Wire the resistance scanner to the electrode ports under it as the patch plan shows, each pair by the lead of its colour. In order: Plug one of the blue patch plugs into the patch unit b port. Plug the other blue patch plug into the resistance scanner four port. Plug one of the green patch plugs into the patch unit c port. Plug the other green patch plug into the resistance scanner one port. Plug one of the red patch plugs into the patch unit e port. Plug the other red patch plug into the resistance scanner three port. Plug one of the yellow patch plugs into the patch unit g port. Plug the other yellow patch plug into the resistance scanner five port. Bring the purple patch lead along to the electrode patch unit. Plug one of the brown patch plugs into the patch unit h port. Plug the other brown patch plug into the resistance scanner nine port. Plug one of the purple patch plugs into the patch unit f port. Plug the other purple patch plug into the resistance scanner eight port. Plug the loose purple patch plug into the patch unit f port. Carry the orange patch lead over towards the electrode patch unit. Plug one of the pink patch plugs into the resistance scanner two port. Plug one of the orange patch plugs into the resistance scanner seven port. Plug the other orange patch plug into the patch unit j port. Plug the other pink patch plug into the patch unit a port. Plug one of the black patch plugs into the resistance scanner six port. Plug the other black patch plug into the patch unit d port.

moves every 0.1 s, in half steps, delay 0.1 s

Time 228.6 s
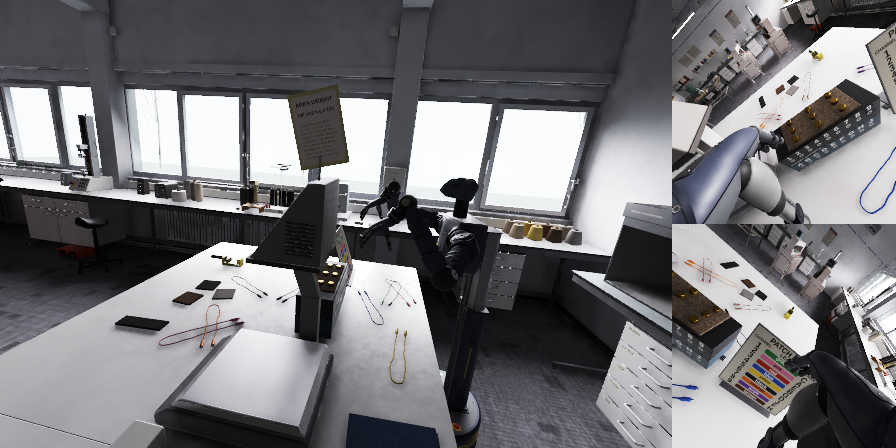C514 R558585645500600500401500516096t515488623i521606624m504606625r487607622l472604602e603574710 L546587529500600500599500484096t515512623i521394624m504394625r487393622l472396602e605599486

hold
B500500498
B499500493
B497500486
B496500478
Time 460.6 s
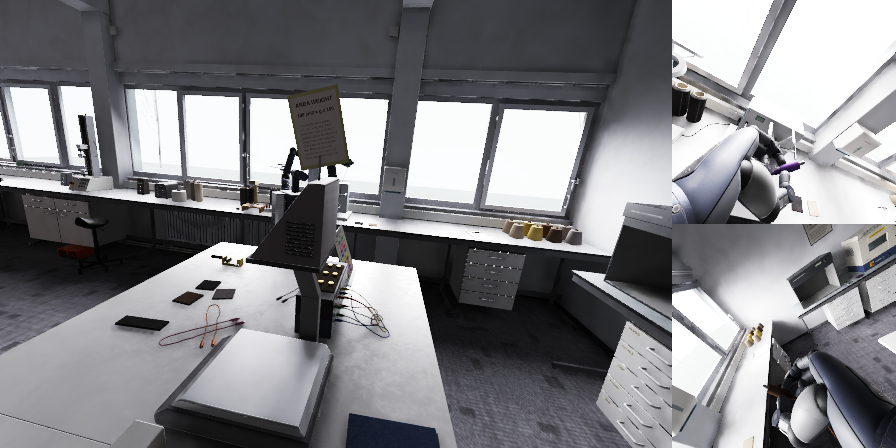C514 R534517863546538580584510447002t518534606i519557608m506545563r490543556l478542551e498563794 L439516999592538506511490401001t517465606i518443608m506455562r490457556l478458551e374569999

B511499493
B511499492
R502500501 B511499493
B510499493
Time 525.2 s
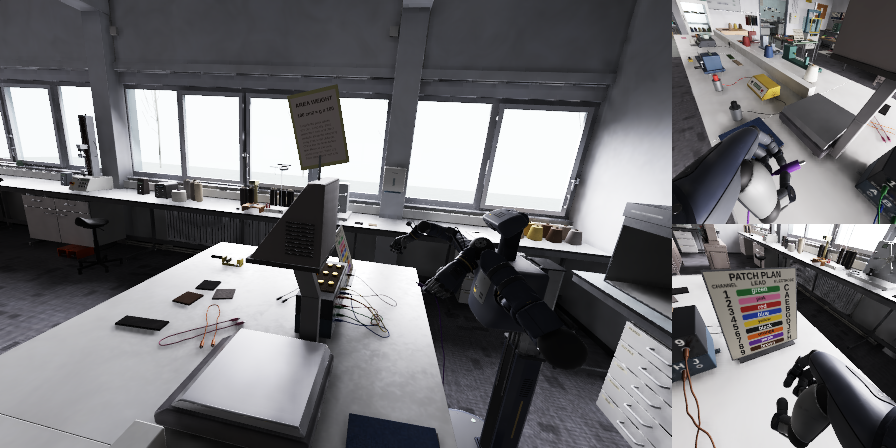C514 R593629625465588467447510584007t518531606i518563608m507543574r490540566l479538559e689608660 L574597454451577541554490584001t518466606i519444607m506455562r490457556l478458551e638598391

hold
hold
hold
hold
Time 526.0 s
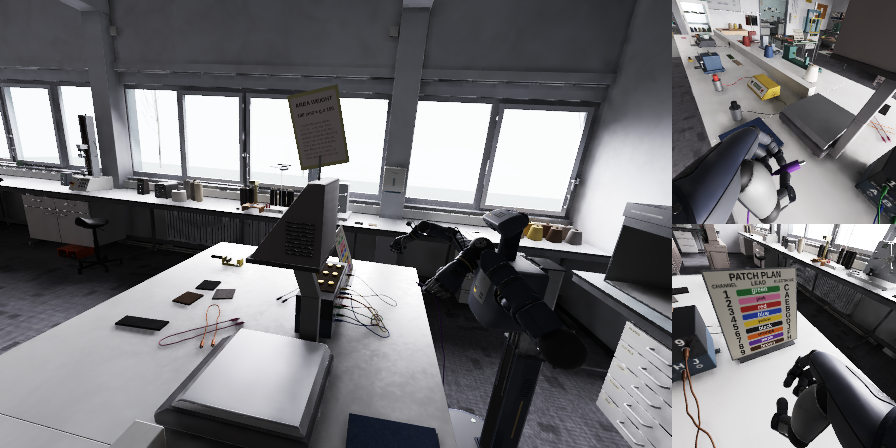C514 R593629625465588467447510584007t518531606i518563608m507543574r490540566l479538559e689608660 L574597454451577541554490584001t518466606i519444607m506455562r490457556l478458551e638598391

B500500463
R503502504 L499500504 B500500449
R503502505 B500500439
B500500433
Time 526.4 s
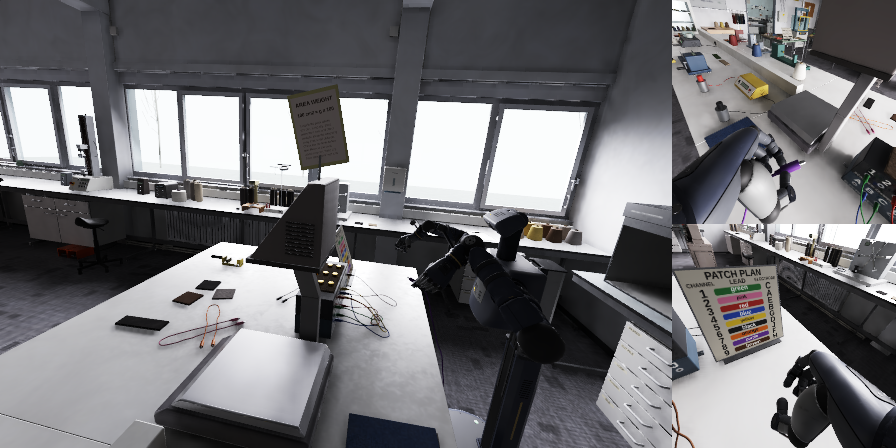C514 R603629634462588471455510589007t518531606i518563608m507543574r490540566l479538559e703608660 L568597466455577546562490578001t518466606i519444607m506455562r490457556l478458551e626598397

L501498502 B500500431
B500500434
B500500440
B500500451
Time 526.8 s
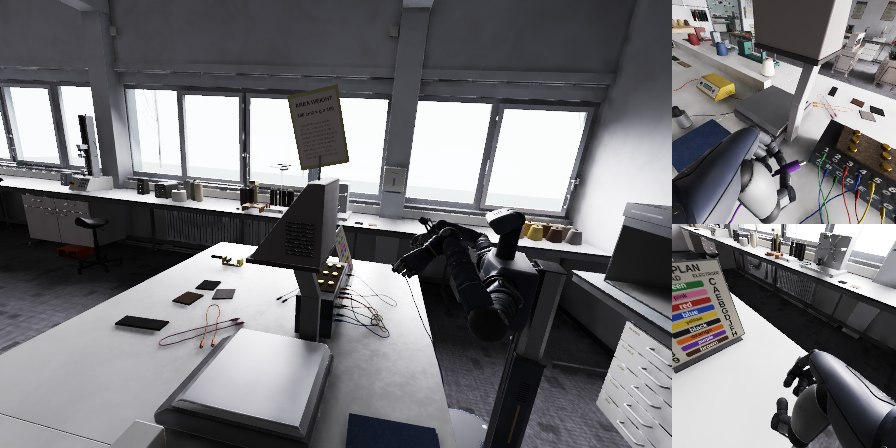C514 R629629651457588479474510596007t518531606i518563608m507543574r490540566l479538559e732608655 L560597493465577554576490564001t518466606i519444607m506455562r490457556l478458551e602597414

L501500497 B500500465
B500500481
R498498497 L500500496
R495498496 L499500494
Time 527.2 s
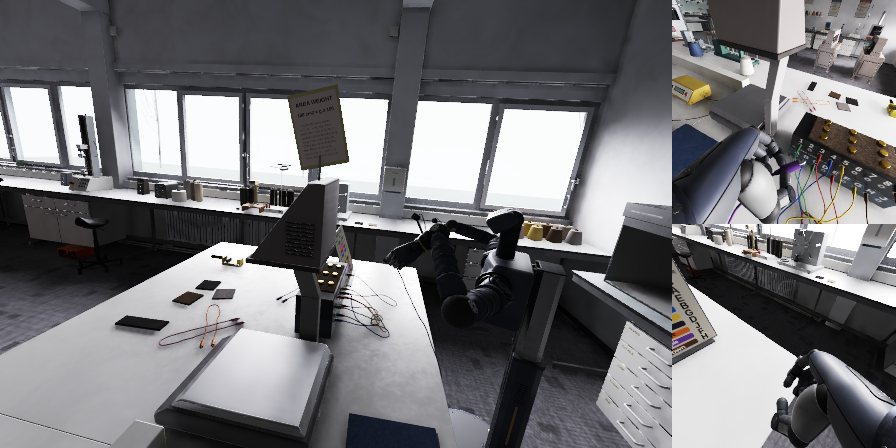C514 R644629658455588484485510598007t518531606i518563608m507543574r490540566l479538559e747608650 L558597508471577557583490555001t518466606i519444607m506455562r490457556l478458551e591597425

hold
L500500500
hold
hold
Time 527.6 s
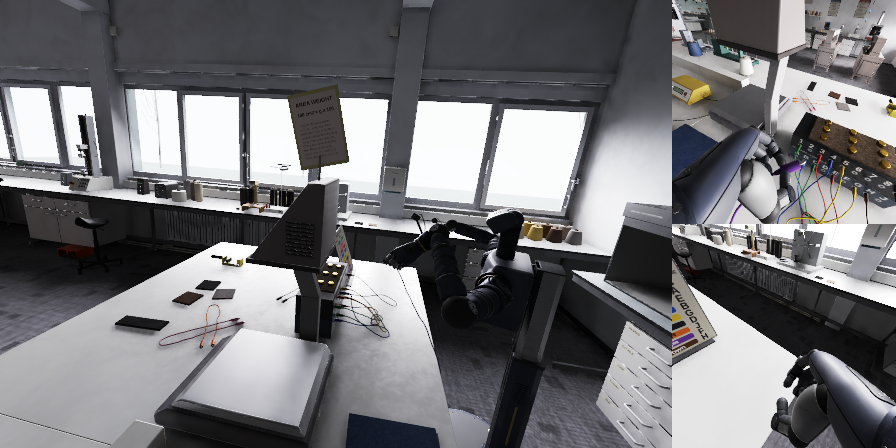C514 R644629657455588484485510598007t518531606i518563608m507543574r490540566l479538559e746607650 L558597508471577557583490555001t518466606i519444607m506455562r490457556l478458551e591598425

hold
hold
hold
hold
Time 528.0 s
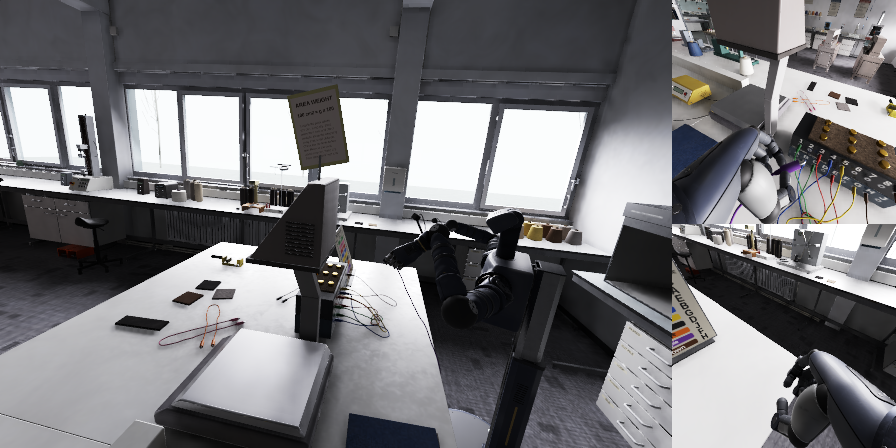C514 R644629657455588484485510598007t518531606i518563608m507543574r490540566l479538559e746607650 L558597508471577557583490555001t518466606i519444607m506455562r490457556l478458551e591598425

hold
L498514513492492498500
L498532527481482495500
L496556550473474491500e454446578
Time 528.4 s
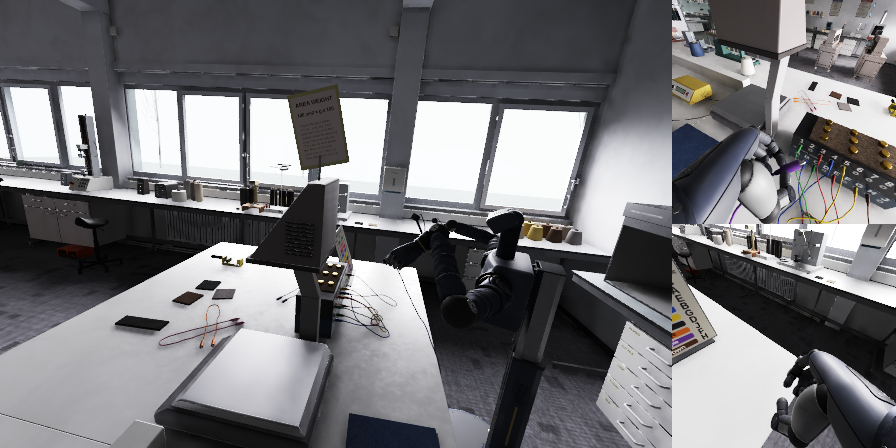C514 R644629657455588484485510598007t518531606i518563608m507543574r490540566l479538559e746607650 L558598508471578555582491557001t518466606i519444607m506455562r490457556l478458551e589597426

L494576567472468489500e460422595
L498584572481470493500e474420594
L501588570493474497500e483430590
L502592567502476499500t501491496i501508496e489436596
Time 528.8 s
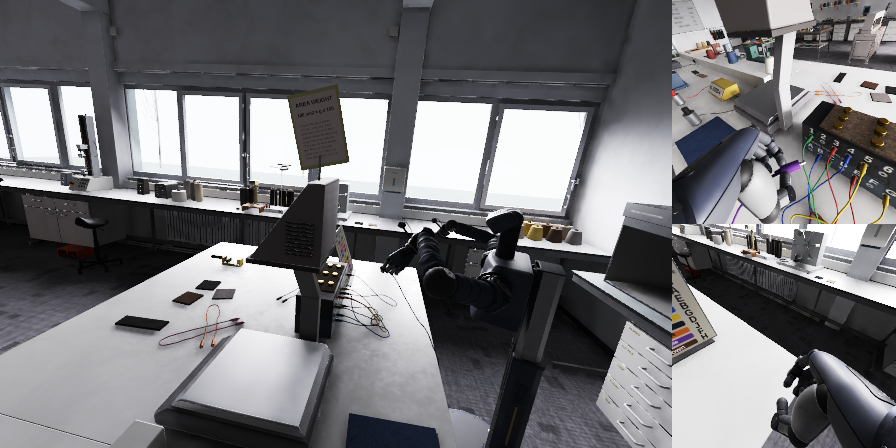C514 R643629657455588484485510598007t518531606i518563608m507543574r490540566l479538559e746607650 L557614521467588533567497574001t518466606i519444607m506455562r490457556l478458551e581582445

L502592567502478499500e492442609
L501592570502478499500e486472617
L500592573502478499500e477508618
L500594573503478498500
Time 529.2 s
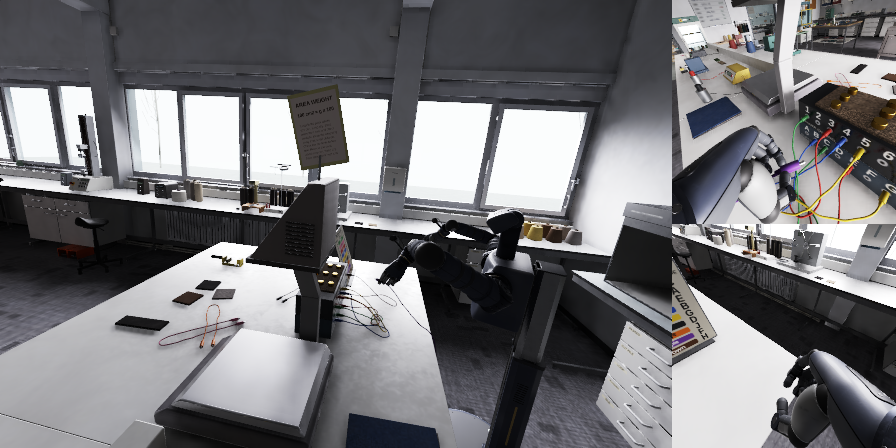C514 R644629657455588485485510598007t518531606i518563608m507543574r490540566l479538559e746607650 L557634535462588527553497585001t518465606i519444608m506455562r490457556l478458551e578572469

L495594569503478498500
L489596561502474496500
L482598554502472496500
L469596545501472494500
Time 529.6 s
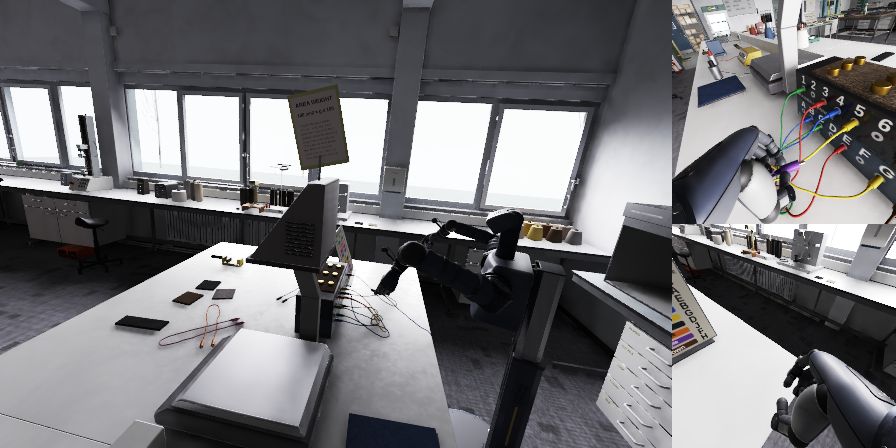C514 R644629657455588484485510598007t518531606i518563608m507543574r490540566l479538559e746607650 L556655550459589521536495593001t518465606i519443608m506455562r490457556l478458551e574581493

L458586538501472494500
L449562527501480497500
L444538520502490499500t501490495i502510495
L445518513502496499500
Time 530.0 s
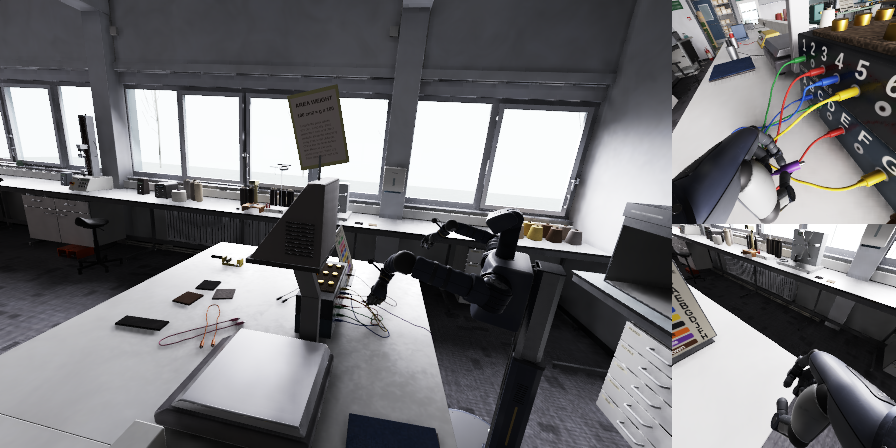C514 R644629657455588484485510598007t518531606i518563608m507543574r490540566l479538559e746607650 L547673559458590513517494598001t518465606i519443608m506455562r490457556l478458551e573596507

L447508509
L450504510
L451504509
L459502506
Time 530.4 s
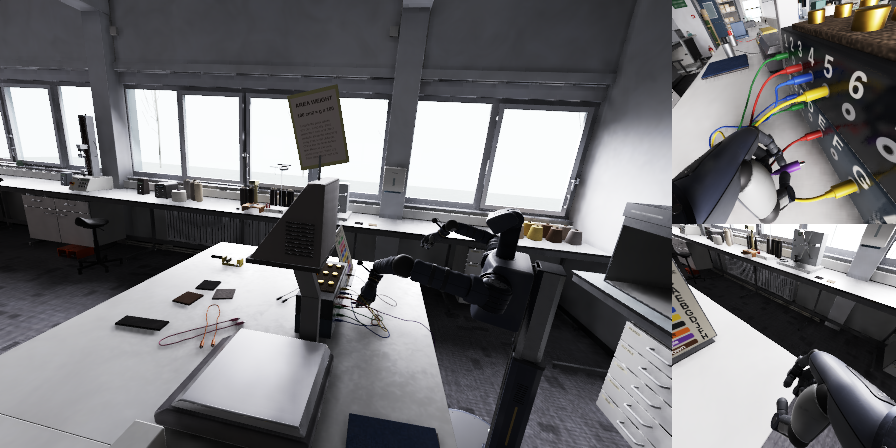C514 R644629657455588484485510598007t518531606i518563608m507543574r490540566l479538559e746607650 L535676562459590512515493599001t517465606i519444608m506455562r490457556l478458551e573601511

L471502506
L486500504
hold
hold
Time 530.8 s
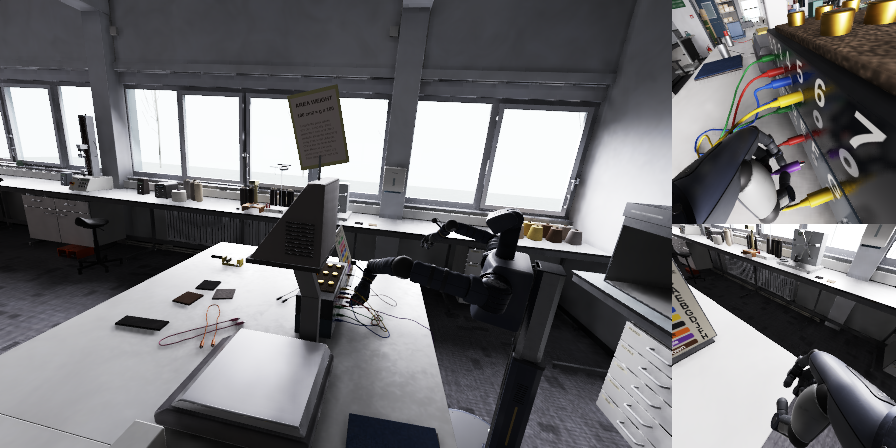C514 R644629657455588484485510598007t518531606i518563608m507543574r490540566l479538559e746608650 L529677563459590513515493599001t517465606i519444608m506455562r490457556l478458551e574603513

L499500498
L499500498
hold
hold
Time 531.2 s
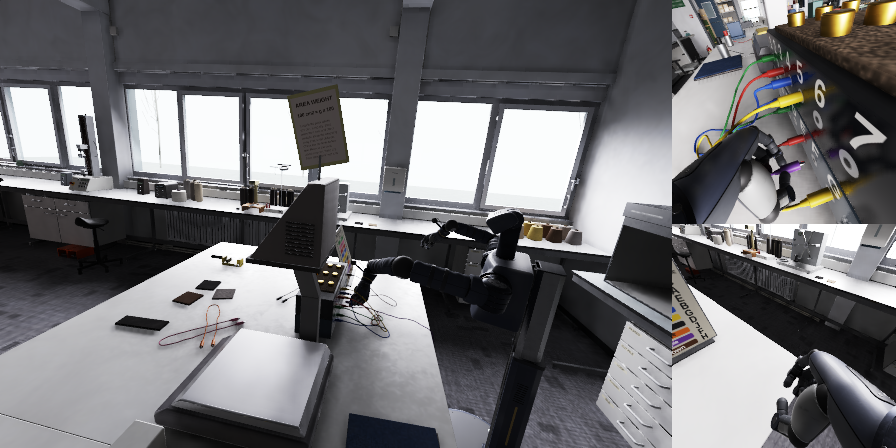C514 R644629657455588484485510598007t518531606i518563608m507543574r490540566l479538559e746608650 L529677563459590513515493599001t517465606i519444608m506455562r490457556l478458551e573603512

hold
hold
hold
hold
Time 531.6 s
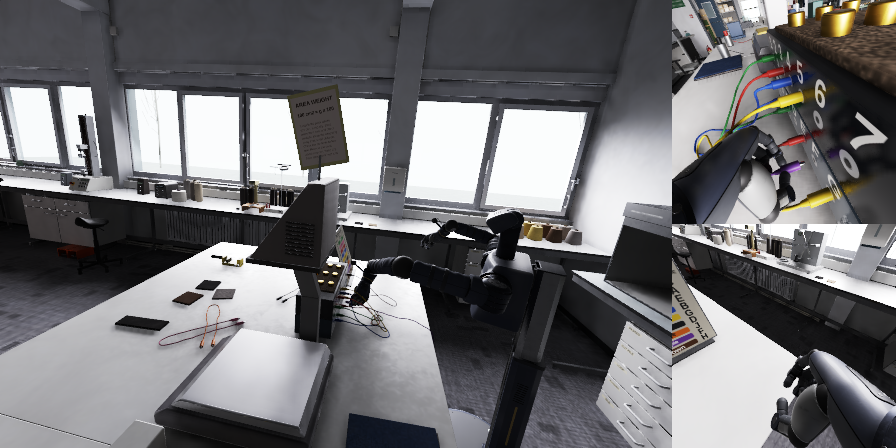C514 R644629657455588484485510598007t518531606i518563608m507543574r490540566l479538559e746608650 L529677563459590513515493599001t517465606i519444608m506455562r490457556l478458551e573603512

hold
hold
hold
hold
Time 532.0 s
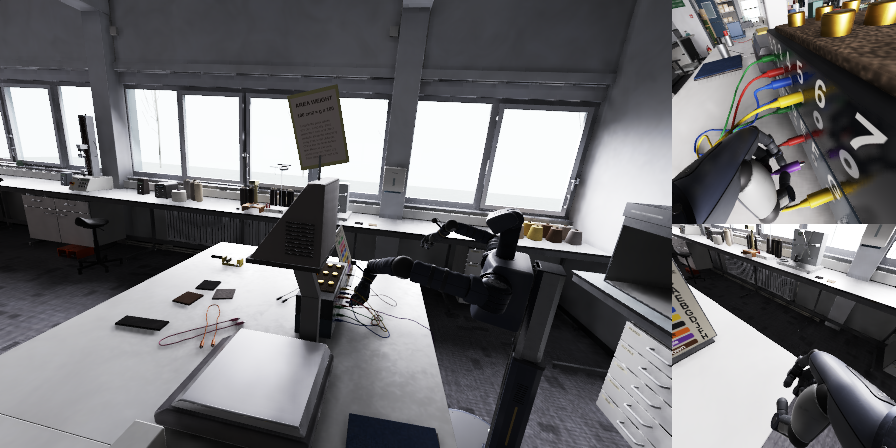C514 R644629657455588484485510598007t518531606i518563608m507543574r490540566l479538559e746608650 L529677563459590513515493599001t517465606i519444608m506455562r490457556l478458551e573603512

hold
L495500503
L490498506501500502500
L487498506
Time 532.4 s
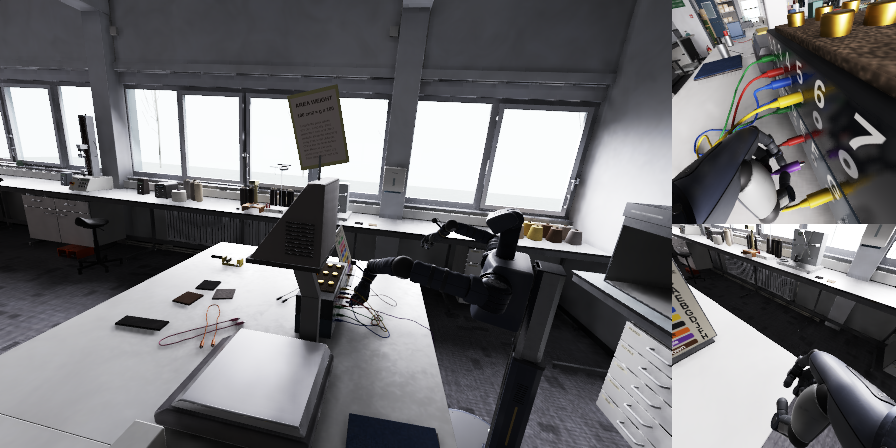C514 R644629657455588484485510598007t518531606i518563608m507543574r490540566l479538559e746607650 L528677563459590513515493599001t517465606i519444608m506455562r490457556l478458551e574603513

L488500503
L489500502
L491500501
hold
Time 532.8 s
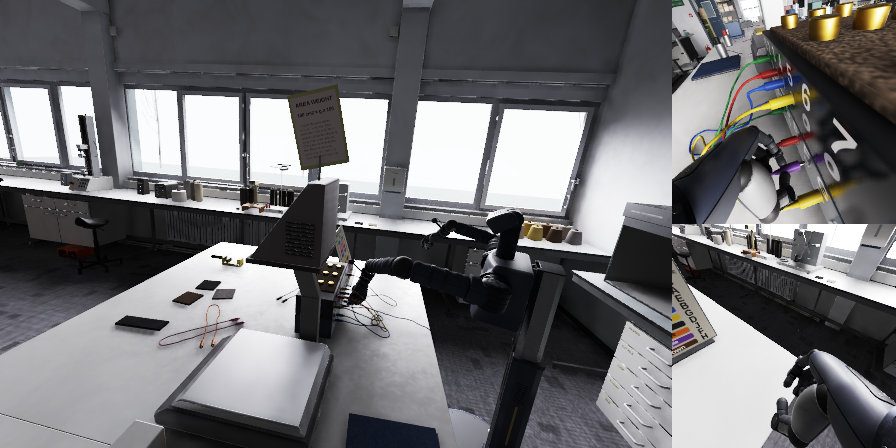C514 R644629657455588484485510598007t518531606i518563608m507543574r490540566l479538559e746607650 L526676564458590513515493599001t517465606i519444608m506455562r490457556l478458551e574603514

L498500501
hold
hold
hold
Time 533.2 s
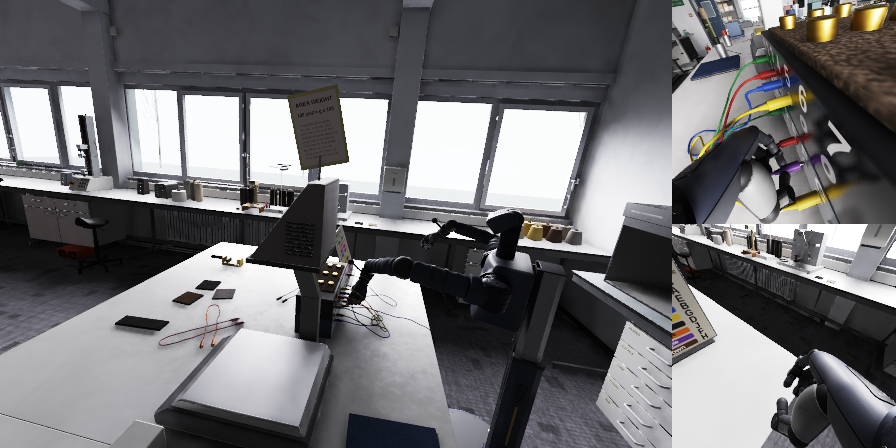C514 R644629657455588484485510598007t518531606i518563608m507543574r490540566l479538559e746607650 L525676564458590513515493599001t517465606i519444608m506455562r490457556l478458551e574604514

L497500502t502485492i503515491m500500501r500500501
L494500501t503479487i504519486
L494500501i504520486
L492500503
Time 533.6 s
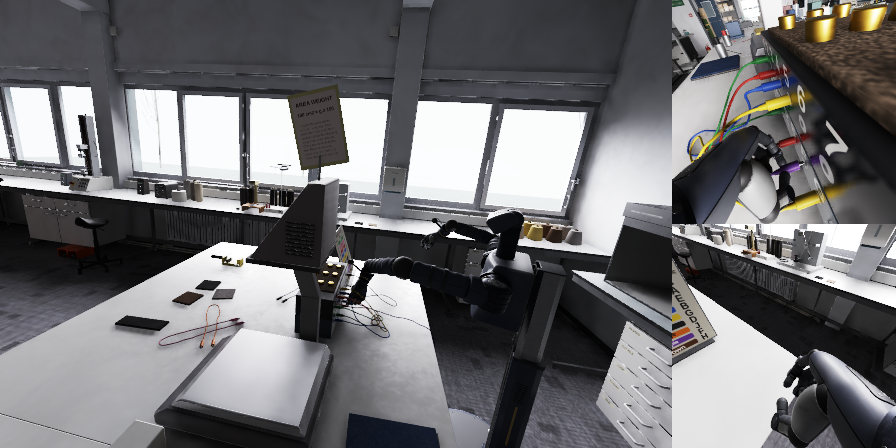C514 R644629657455588484485510598007t518531606i518563608m507543574r490540566l479538559e746607650 L525676564458590513515493599001t517465606i518443608m506455563r490457556l478458551e574604514

L489500502r500500499
L489500502i504521485m500500499
hold
hold
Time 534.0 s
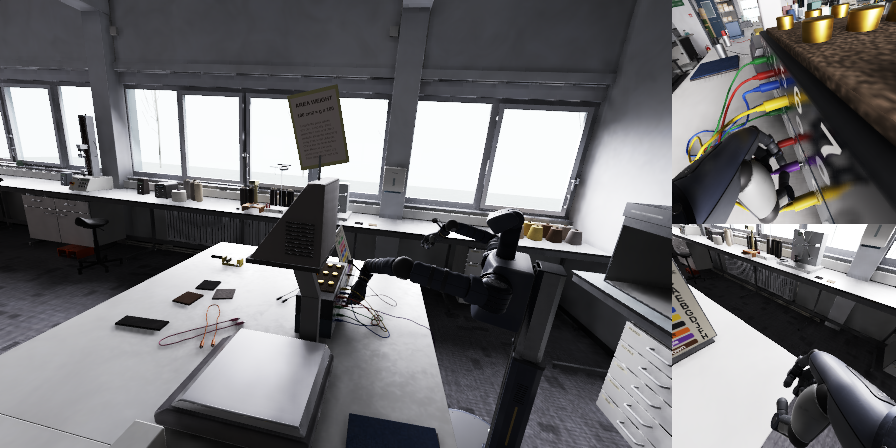C514 R644629657455588484485510598007t518531606i518563608m507543574r490540566l479538559e746607650 L524676564458590513515493599000t517464606i519443608m506455563r490457556l478458551e574604515

hold
L488500503
L483500503
L480500503
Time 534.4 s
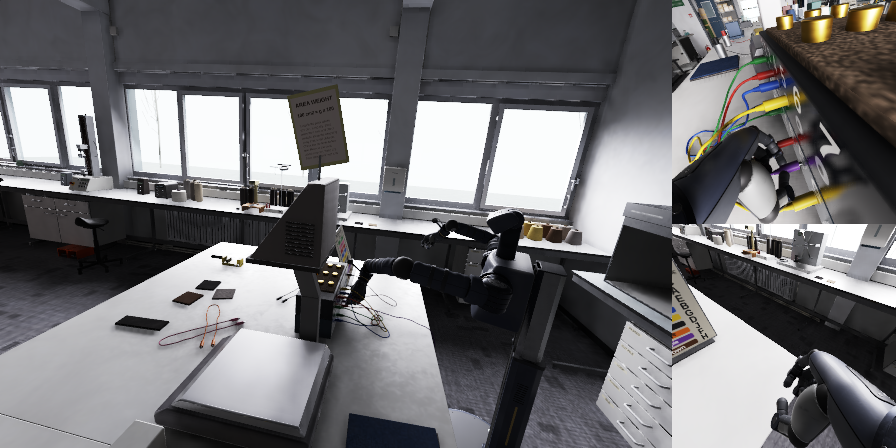C514 R644629657455588484485510598007t518531606i518563608m507543574r490540566l479538559e746607650 L524676564458590513515493599000t516464606i519443608m506455562r490457556l478458551e574604515

L479500504
L477500505
L477502505
L479502504
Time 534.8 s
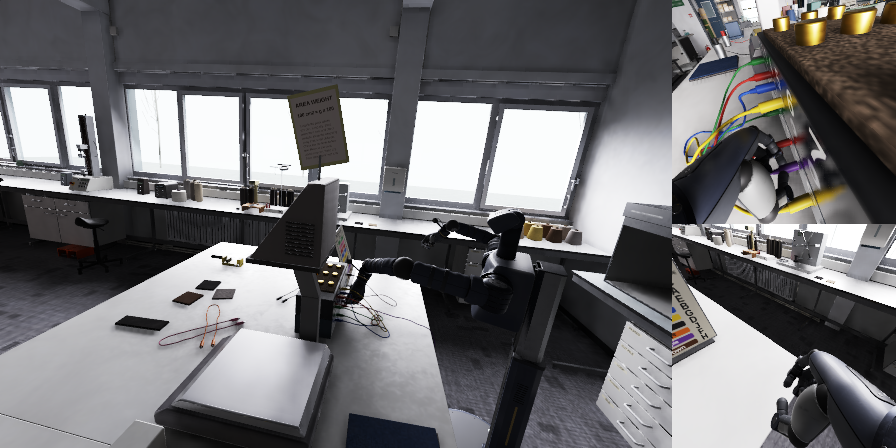C514 R644628657455588484485510598007t518531606i518563608m507543574r490540566l479538559e746607650 L522676565458590513515493599000t515464606i519443609m506455562r490457556l478458551e575605516

hold
L485502502
L491502501
hold
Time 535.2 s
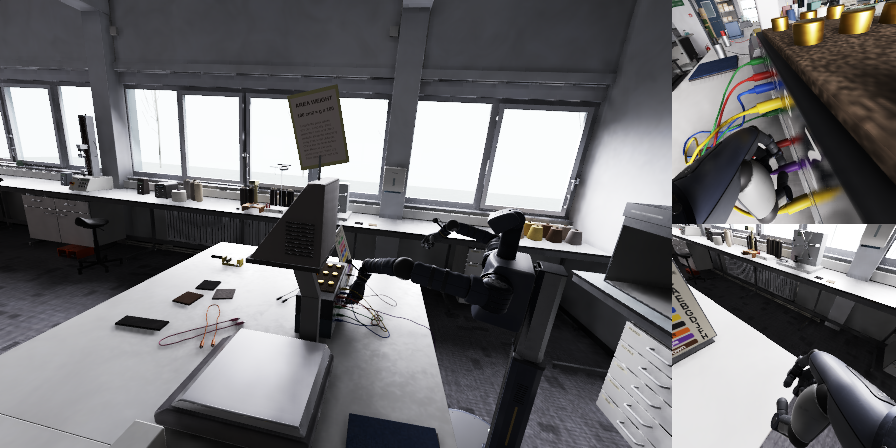C514 R644628657455588484485510598007t518531606i518563608m507543574r490540566l479538559e746608650 L522676565458590513515493599000t515464605i519443609m506455562r490457556l478458551e575605516

L491500501
hold
hold
E508500
E530500
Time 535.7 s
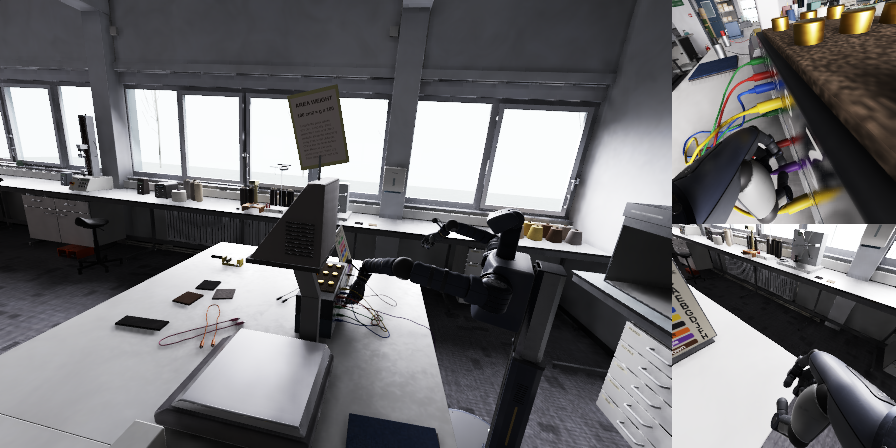C514 R644629657455588484485510598007t518531606i518563608m507543574r490540566l479538559e746608650 L522676565458590513515493599000t515464606i519443609m506455562r490457556l478458551e575605515

E563500
E596500
E620500
E630500
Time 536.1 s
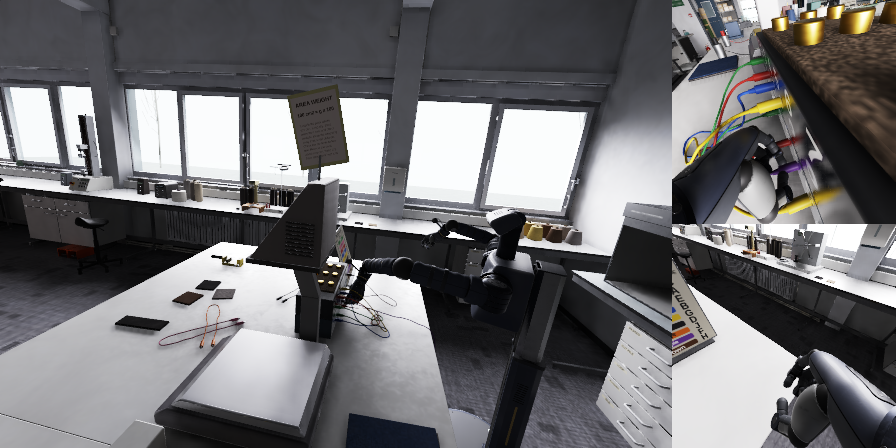C514 R644629657455588484485510598007t518531606i518563608m507543574r490540566l479538559e746608650 L522676565458590513515493599000t515464606i519443609m506455562r490457556l478458551e575605515

E624500
E603500
E570500
hold
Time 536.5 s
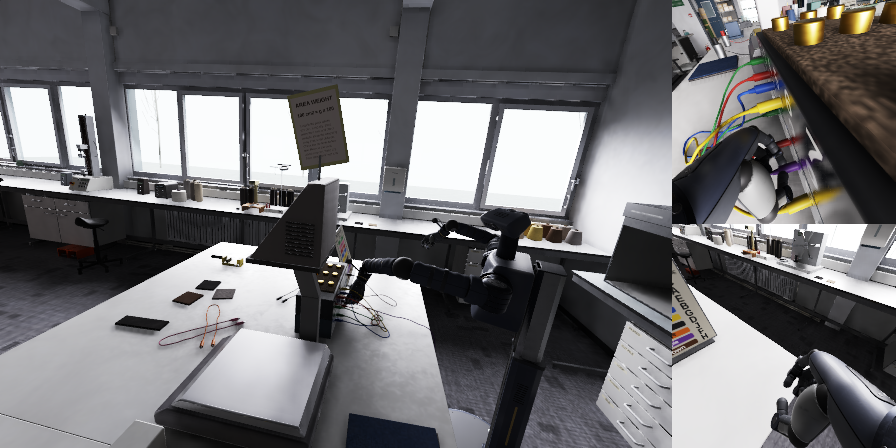C514 R644629657455588484485510598007t518531606i518563608m507543574r490540566l479538559e746608650 L522676565458590513515493599000t515464606i519443609m506455562r490457556l478458551e575605515

hold
hold
hold
hold
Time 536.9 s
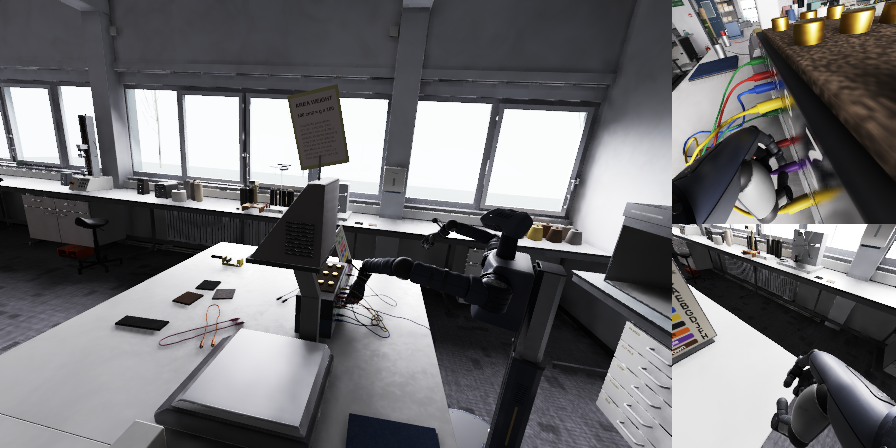C514 R644629657455588484485510598007t518531606i518563608m507543574r490540566l479538559e746607650 L522676565458590513515493599000t515464606i519443609m506455562r490457556l478458551e575605515

hold
Lt505481488i504520486
L496500501t502490495i502511494
L498500499t500501500i500501500
L498500499t500502500i500499500
L500500500t499503500i499497500
L507498498t500504501i500496499
